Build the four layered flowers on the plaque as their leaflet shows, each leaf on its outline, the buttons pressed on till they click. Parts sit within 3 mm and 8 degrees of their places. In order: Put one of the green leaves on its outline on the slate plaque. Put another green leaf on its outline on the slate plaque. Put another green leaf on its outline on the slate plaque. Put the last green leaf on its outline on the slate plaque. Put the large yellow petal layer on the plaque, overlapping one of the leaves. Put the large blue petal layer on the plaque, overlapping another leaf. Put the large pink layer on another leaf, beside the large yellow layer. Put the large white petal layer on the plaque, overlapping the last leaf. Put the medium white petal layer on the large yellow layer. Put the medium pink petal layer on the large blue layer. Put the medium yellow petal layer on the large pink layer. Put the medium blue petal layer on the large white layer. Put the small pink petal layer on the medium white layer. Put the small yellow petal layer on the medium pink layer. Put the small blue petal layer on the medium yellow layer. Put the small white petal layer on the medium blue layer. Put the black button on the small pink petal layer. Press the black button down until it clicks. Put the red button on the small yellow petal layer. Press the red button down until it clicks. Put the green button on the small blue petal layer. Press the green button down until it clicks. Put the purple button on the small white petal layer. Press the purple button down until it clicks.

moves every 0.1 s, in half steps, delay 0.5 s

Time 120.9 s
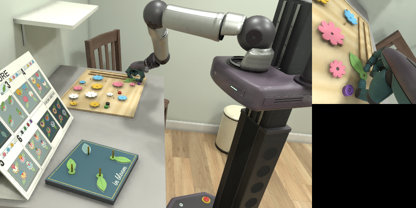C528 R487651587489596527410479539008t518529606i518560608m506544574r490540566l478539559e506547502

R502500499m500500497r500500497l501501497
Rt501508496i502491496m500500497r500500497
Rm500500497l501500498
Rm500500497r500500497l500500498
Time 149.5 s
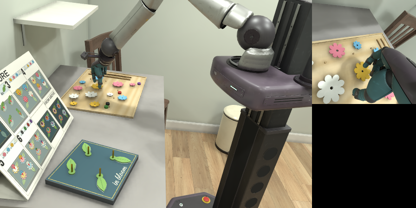C528 R444640549501600499445501583035t515512625i515581625m506544574r490540566l478539560e516520512

R500498500
hold
hold
R502508499500502500500
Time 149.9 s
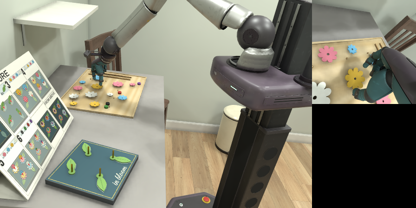C528 R444641553500600500442500582035t515512625i515581625m506544574r490540566l478539560e518522515

R502520499
R500530497499502498500
R500534497499502498500
R502528499
R502520499
hold
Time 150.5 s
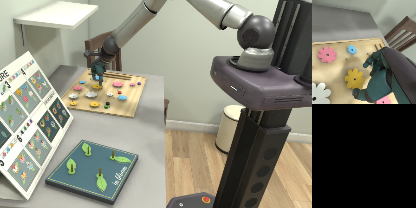C528 R443641553500600500443500582035t515512625i515581625m506544574r490540566l478539560e517523515

hold
hold
Rt500505500i500495500
hold
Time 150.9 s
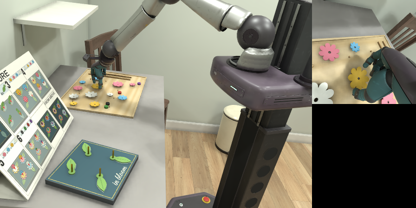C528 R443646553501600499443501582035t515512625i515581625m506544574r490540566l478539560e516528515

Rt500505500i500495500
Rt499500500i500498500
Rt500503499i501495499l501500499
Rt500508499i501491499m500500497r500500497l501500497
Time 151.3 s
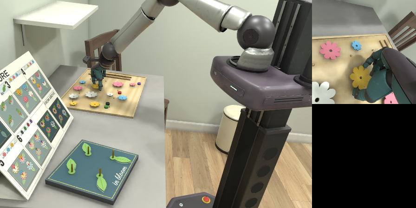C528 R443648553501600499443501582032t515514625i515579626m506544574r490540566l478539560e516528515

Rt501511499i501490499
Rt501511499i501490499m500500497r500500497
Rt501511499m500500497r500500497l501500497
Rm500500497
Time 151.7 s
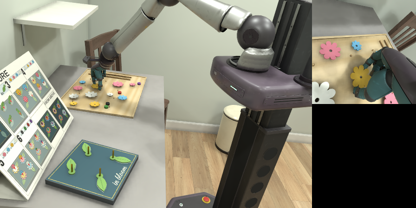C528 R443648553501600499443501582030t515515624i515576625m506544574r490540566l479539559e516528515

Rm500500497r500500497
Rm500500497r500500497l500500498
hold
Rm500500497r500501497l500501498
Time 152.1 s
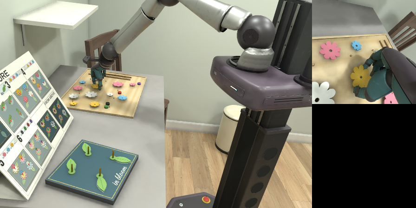C528 R443648553501600499444501583027t515517624i516575625m506544570r490540563l479539556e516528515

hold
hold
Ri500490498m500501498r500501499l500501499
R503500498
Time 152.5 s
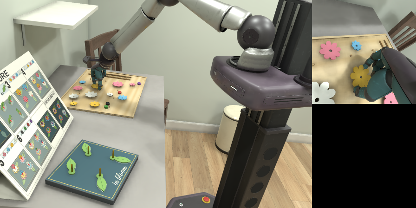C528 R443648553501600499444501583027t515518625i516575625m506544566r490540559l479539553e516528515

hold
R504498495r499501499l500501499
hold
R503498498
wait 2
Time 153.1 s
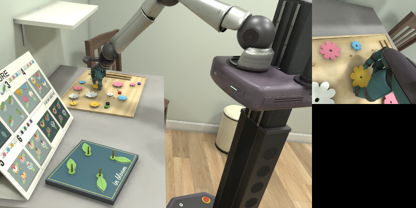C528 R443648553501600499444501583028t515517625i515575625m506545563r490542557l479541551e516528515

R503484498
R504468492
R503456465500496500500
R507456430500492500500
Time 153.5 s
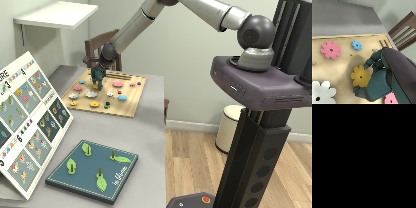C528 R443648552501600499443501582028t515517625i514575625m506545563r490542556l478542551e516528515

R508466391500488500500e479440433
R511478366500484500500e475442421
R513484352500482500500e476450418
R514486346500482500500e480456424
R514486346500482500500e486460428
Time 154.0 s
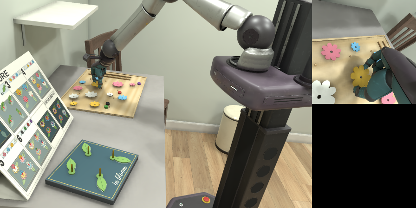C528 R444643549501600499442501582028t515517625i514575625m506545563r490542556l478542551e516522513

R513486345500480500500e488466434
R513486345500478500500e490472437
R512486343500478500500e491474439
R513486342500478500500e491480439
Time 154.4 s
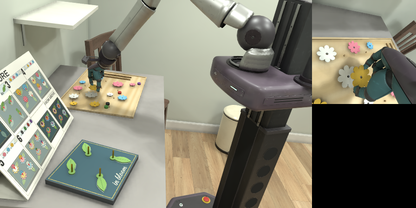C528 R445640527501600500435501576028t515517625i514575625m506545563r490542556l478542551e513514501

R513486345500478500500
R514486344500478500500
R513484345500478500500
R513480345500478500500
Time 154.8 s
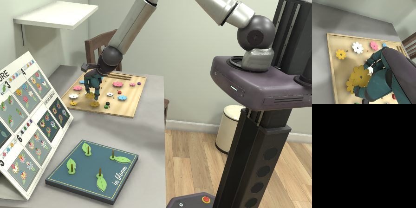C528 R447637500501600500426500568028t515517625i514575625m506545563r490542556l478542551e511508490

R512476348500478500500
R512474348500476500500e500488437
R512476348500478500500t500510498i502490499r500501500
R513482345498478501500
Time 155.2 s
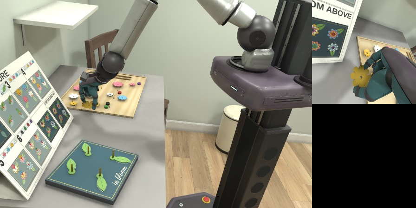C528 R449635476501600500419500558028t515517625i514575625m506545563r490542556l478542551e510506480

R513490345498478501500
R513496345498478501500
R513498345500480500500
R511500346500482500500
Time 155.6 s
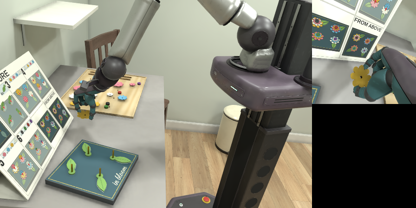C528 R450632455501600501413500549028t515517625i515575625m506545563r490542556l478542551e510503470

R511500349500482500500
R511506359500484500500
R511510376500486500500
R508514408498490501500
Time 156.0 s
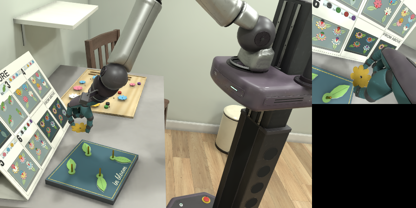C528 R452631431500600500408500539027t515518624i516575625m506545563r490543556l478542551e509505459

R507516442498492501500
R504512472
R503506488
R502502496
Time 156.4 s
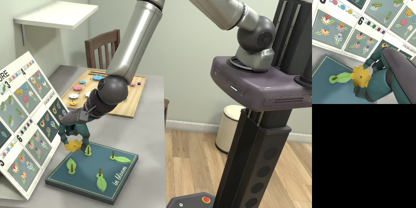C528 R453632406500600501405500530027t515518624i516575625m506545563r490543556l478542551e509509447

hold
hold
hold
hold
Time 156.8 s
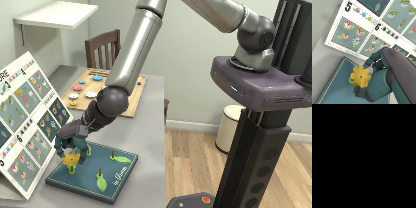C528 R454634400500600500404500528027t515518624i516575625m506545563r490543556l478542551e508513443

hold
R501498504
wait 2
R501500504502502499500
R501502504503504500500
R502506503
R502510503502504499500
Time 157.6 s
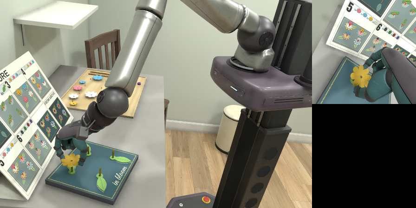C528 R454634400500600500404500528027t515518624i516575625m506545563r490543556l478542551e508513443

R502512503t502510499
R501512502500502500500
R501512502
R501512502
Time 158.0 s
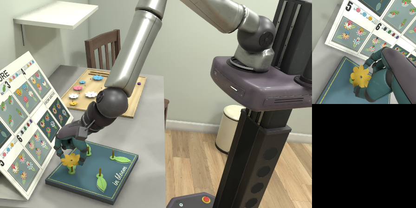C528 R454635400500600501404500529027t515518624i516575625m506545563r490543556l478542551e508513442

R502514503
R502514503
R502514503
R501512502
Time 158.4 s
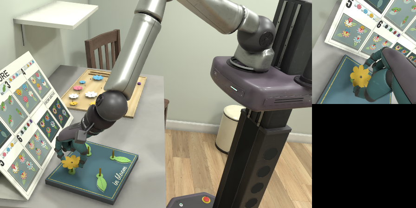C528 R454637400500600501405500530028t516518624i516575625m506545563r490543556l478542551e508515442

R501512502
R501512502
R500514503
R501514502
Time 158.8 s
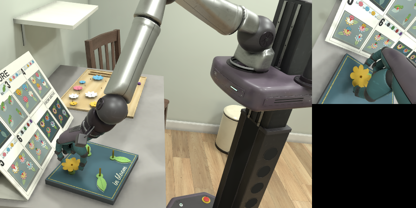C528 R454639401500600502405500530028t516518624i516575625m506545563r490543556l478542551e507517441

R501510502t500505499i500495499
Rt500499500i500499500
Rt500498500i500502500
Rt500496500i500504500
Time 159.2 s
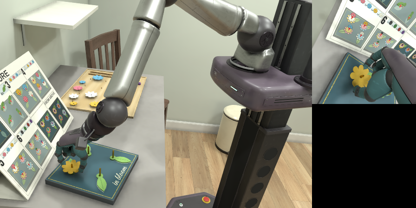C528 R454641401500600502405500530028t516518624i516575625m506545563r490543556l478542551e507518440

Rt500496500i500506500m500499503r500499502l500499501
Rt499496500i500505500m500499506r500500504l501497503
Rt499499500r500498506l500499504
Ri500501500m500500506r500499503l500499503
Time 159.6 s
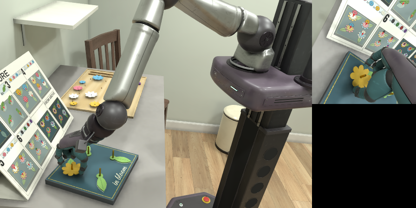C528 R454643401500600502405500530030t516515624i515576626m506545563r490543556l478542551e507520440

Ri500499500m500500506r500500502l500499505
Rr500498503
Rl501500504
Rr500499503l501500502
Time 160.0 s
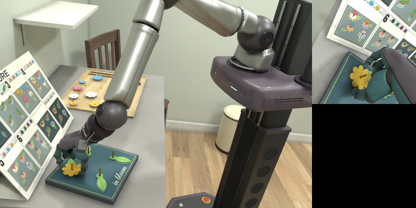C528 R454643401500600502405500530036t516512624i515582625m506544568r490542560l478540553e507520440

Rr500500502
hold
hold
R501484502
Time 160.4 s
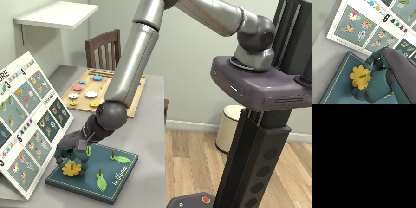C528 R454643401500600502405500530035t515512624i515581626m506544574r490540564l479539559e507520440

R501468504
R500448517e506462528
R499438536500502500500
R499442571500504500500
R497458605500506500500
R496476634499506498500
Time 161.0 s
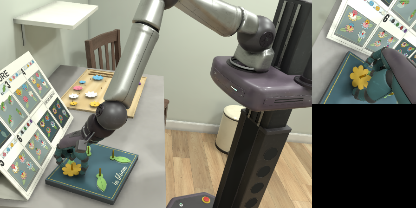C528 R454642401500600502405500530035t515512624i515581626m506544574r490540566l479539559e507518440

R494488648499508498500
R493494653499508498500
R495496652500508500500
R494498655500508500500
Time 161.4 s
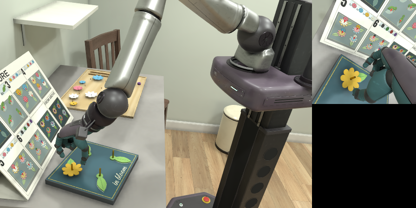C528 R453633406500600502405499531035t515512624i515581626m506544574r490540566l479539559e508510448

R493500653500508500500
R493508653500508500500e506494581
R492514652500510500500e503504580
R492518652500510500500e503510583
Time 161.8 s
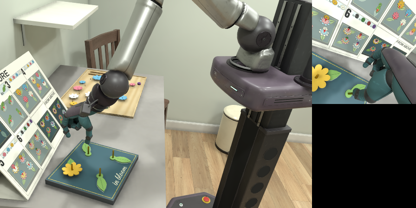C528 R452631429500600501406500535035t515512624i515581626m506544574r490540566l479539559e509504459

R492518652500510500500
R492514652500510500500
R491512650500510500500
R491508650500510500500
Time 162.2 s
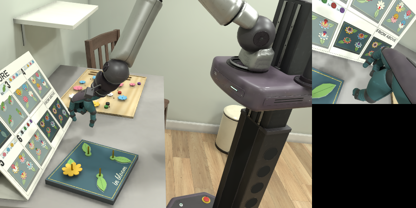C528 R451632452500600501408500539035t515512624i515581626m506544574r490540566l479539559e510503471

R491508650500510500500e514516575
R490508653500512500500e513518570
R490508653498512501500
R490508653498512501500
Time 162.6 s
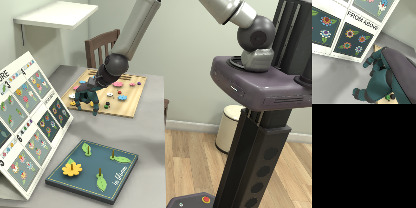C528 R449635476501600501410500543035t515512624i515581626m506544574r490540566l479539559e511504483

R489508651500512500500
R489508651500512500500
R488508650500514500500
R489508651500514500500
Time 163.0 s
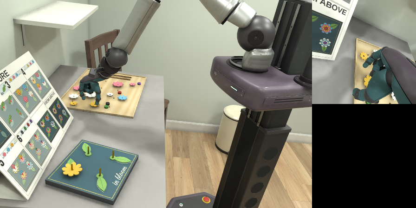C528 R447636502501600500413501549035t515512624i515581626m506544574r490540566l479539559e513507494

R488508650500516500500
R487504648501516502500e450580450
R484502648501516502500
R484498648501516502500
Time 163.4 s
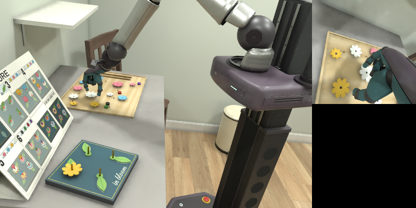C528 R445638523501600500416501554035t515512624i515581626m506544574r490540566l479539559e513511499

R485498646501516502500
R489500634501516502500
R493502616501514502500
R495502586500510500500
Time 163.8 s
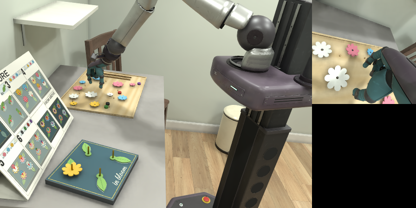C528 R443640546502600499421502561035t515512624i515581626m506544574r490540566l479539559e506522493

R496502558500508500500
R500502533
hold
hold
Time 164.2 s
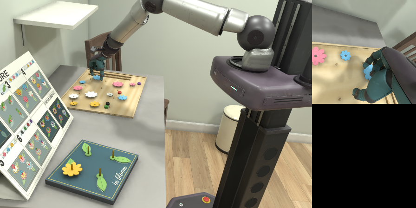C528 R440640569501600499427502568035t515512624i515581626m506544574r490540566l479539559e504538496

hold
hold
R502498499
hold
